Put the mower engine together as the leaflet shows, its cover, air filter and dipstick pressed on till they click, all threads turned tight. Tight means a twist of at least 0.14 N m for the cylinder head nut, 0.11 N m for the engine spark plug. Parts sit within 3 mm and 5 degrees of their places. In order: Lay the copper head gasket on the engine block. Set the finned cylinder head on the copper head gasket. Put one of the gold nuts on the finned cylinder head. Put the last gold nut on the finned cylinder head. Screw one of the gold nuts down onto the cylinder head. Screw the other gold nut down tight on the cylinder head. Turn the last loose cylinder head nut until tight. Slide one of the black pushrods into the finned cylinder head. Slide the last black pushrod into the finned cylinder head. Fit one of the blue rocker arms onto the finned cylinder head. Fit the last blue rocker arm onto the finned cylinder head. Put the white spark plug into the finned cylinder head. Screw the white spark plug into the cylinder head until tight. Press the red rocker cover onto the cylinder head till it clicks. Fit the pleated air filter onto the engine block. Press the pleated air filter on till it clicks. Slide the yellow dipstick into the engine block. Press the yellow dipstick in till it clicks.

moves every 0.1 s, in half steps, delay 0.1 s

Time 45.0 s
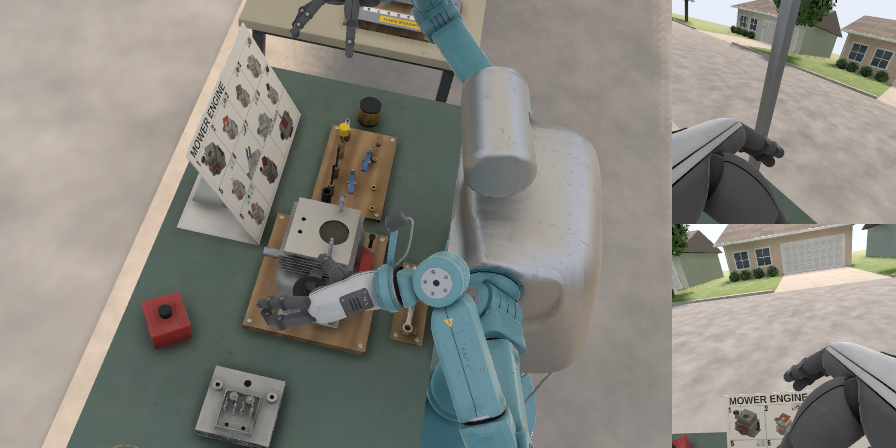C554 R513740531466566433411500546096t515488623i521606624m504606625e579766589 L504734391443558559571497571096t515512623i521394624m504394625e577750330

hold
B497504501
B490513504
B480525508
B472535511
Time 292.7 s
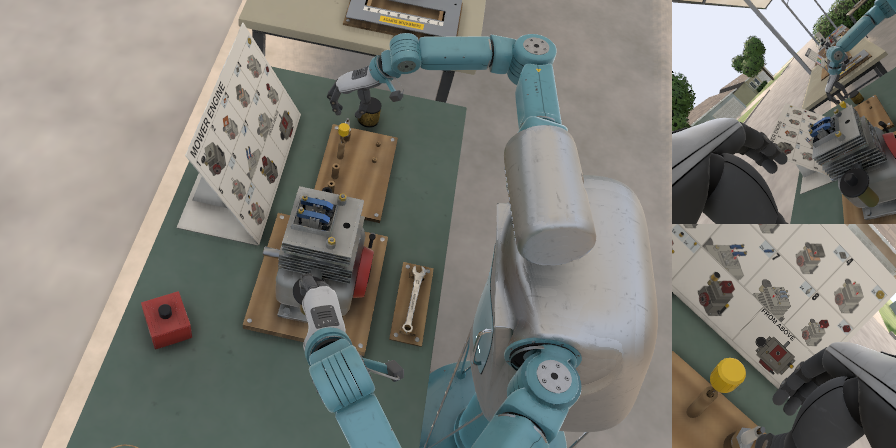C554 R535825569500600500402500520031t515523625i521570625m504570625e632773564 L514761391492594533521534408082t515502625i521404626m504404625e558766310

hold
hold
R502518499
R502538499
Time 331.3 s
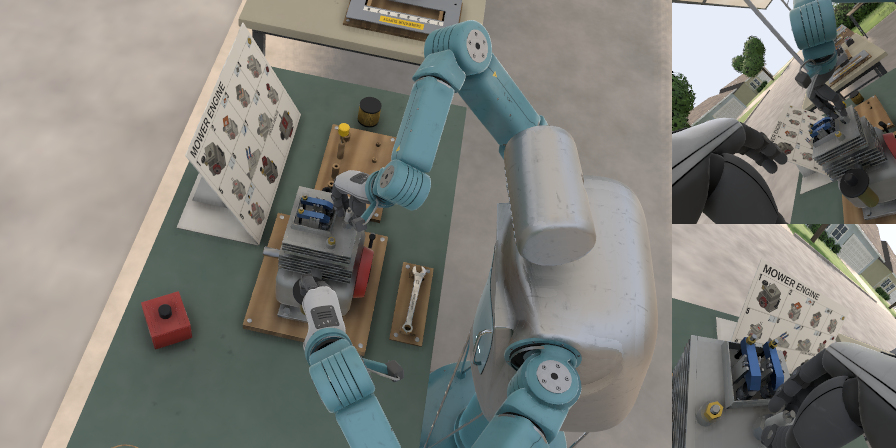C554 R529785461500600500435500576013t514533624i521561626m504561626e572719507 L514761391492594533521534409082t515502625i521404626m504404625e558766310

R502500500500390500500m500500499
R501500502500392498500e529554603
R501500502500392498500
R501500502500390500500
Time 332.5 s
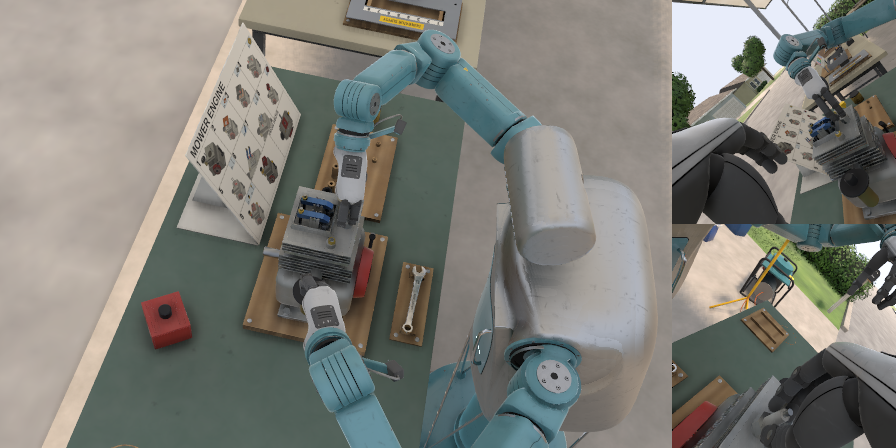C554 R530785462500600500498500400014t515533624i521561626m504562625e569757540 L514761391492594533521534408082t515502625i521404626m504404625e558766310

R498500501502388500500e445496419
R500500500502390500500
R500500500502404500500
R498500500502424500500e476482437
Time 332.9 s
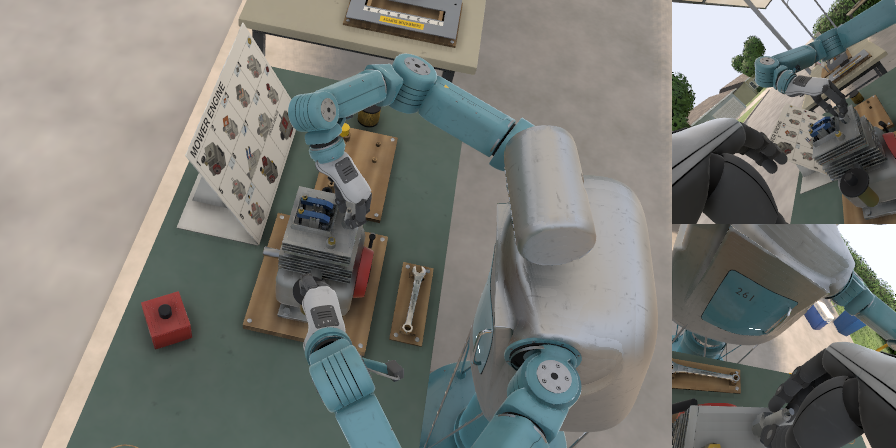C554 R529785462500600499572499431014t515533624i521561626m504562625e556759523 L514760391492594533521534408082t515502625i521404626m504404625e558766310

R498500500501452502500e490472463
hold
hold
R500500502502500500500
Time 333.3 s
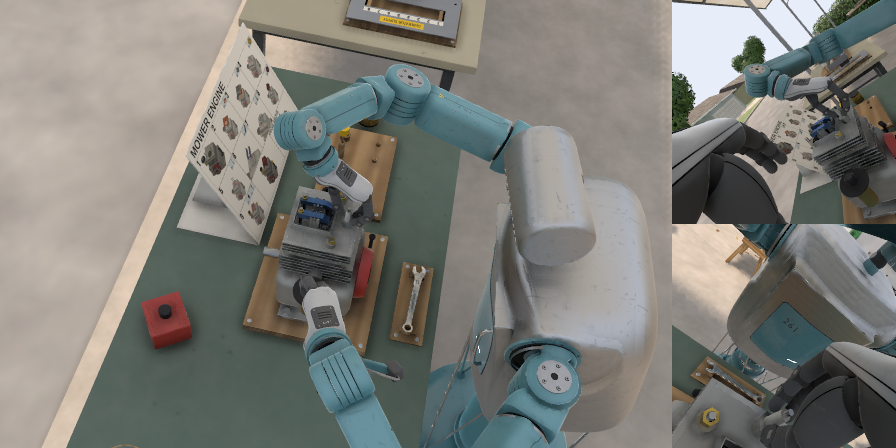C554 R529785462500600499593500463014t515533624i521561626m504562625e553756514 L514761391492594533521534408082t515502625i521404626m504404625e558766310

R500500500
Ri500497499
R500500500500504500500t500504500i500493499m500496500
R500500500500510500500
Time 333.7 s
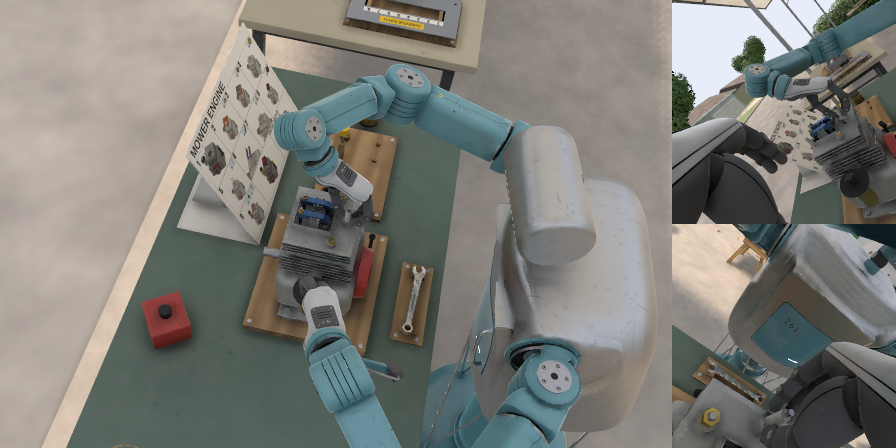C554 R529785462500600500593500463013t515533624i521560626m504562625e553756514 L514761391492594533521534408082t515502625i521404626m504404625e558766310

R500500500500528500500t500504500i499500500m500496500
R500502502500548500500t500504500m500495500
R500502502500572500500t500499500e529496560
R502500500500594500500t501500500i500498500m501500500
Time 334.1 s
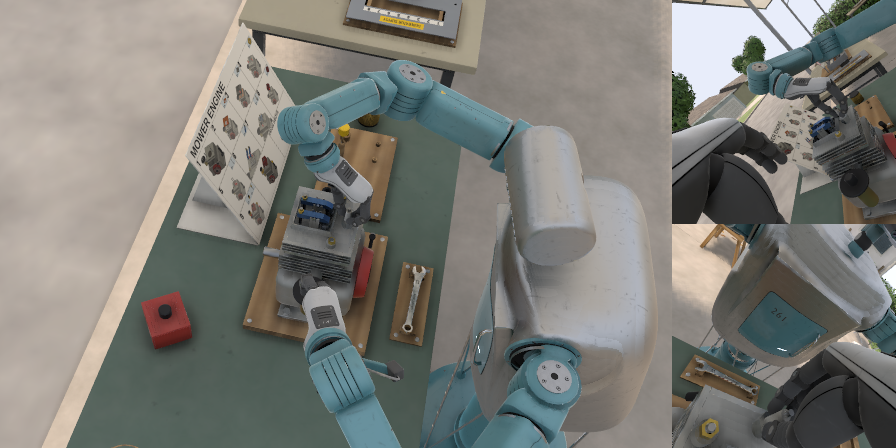C554 R529785462500600500583500445006t515536624i521558626m504557625e555756519 L514761391492594533521534408082t515502625i521404626m504404625e558766310

R502500500500608500500t501504498i500494498m501500499e558486586
R500500500500612502500t501510497i500492497m500498498
R500500498500612502500t501511496i500492497m500496498
R500498498498610501500t501510497e563468554
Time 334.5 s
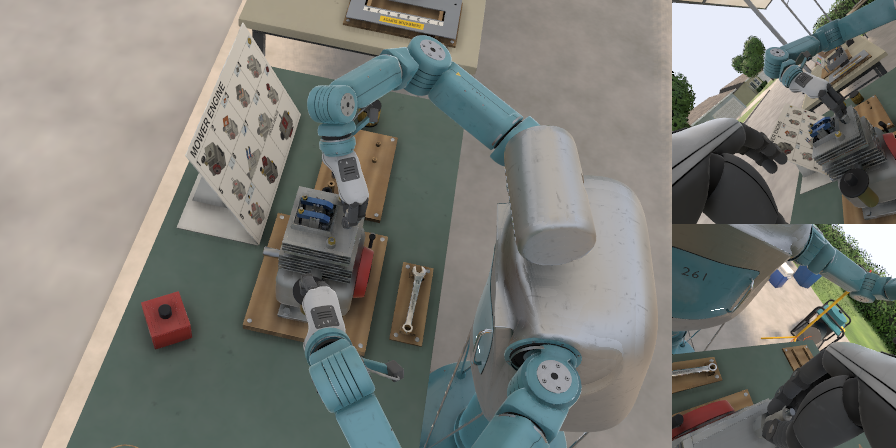C554 R530785462500600502522502403004t515537624i521557625m504557625e566754536 L514761391492594533521534409082t515502625i521404626m504404625e558766310

R499498498498606501500
R499498498498600501500e552440516
R499498498498596501500
R497498497498596500500t502510497e525430479
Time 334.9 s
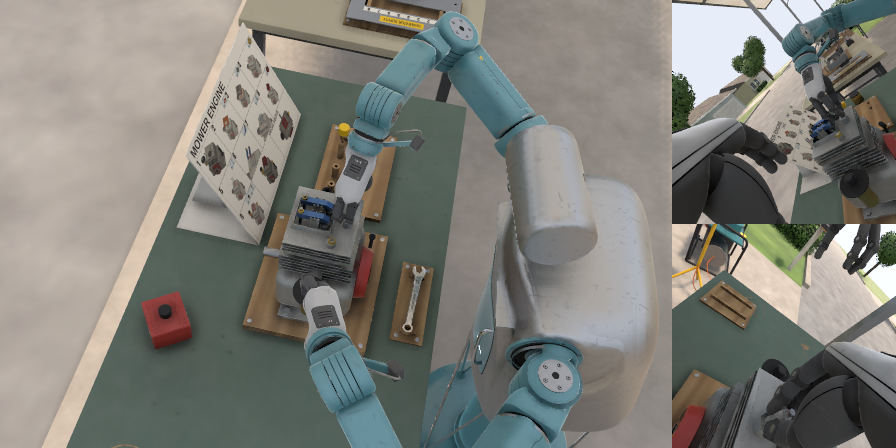C554 R530785462500600501446501416003t515538624i522556625m504556625e579744544 L514761391492594533521534408082t515502625i521404626m504404625e558766310

R496498499498598500500
R496498499500604500500
R496500499500610500500e486426419
R496500499500612502500
